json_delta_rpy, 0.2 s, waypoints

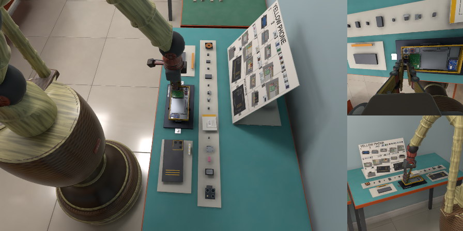R 477 291 57, -2 20 -98, 13 -97 -20, 9. Base. Camera 612 -294 835, -13 49 -86, 98 19 -3

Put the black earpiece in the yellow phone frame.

{"arm": {"position": {"x": 0.5, "y": -0.1, "z": -5.3}, "grip": 0.05}}
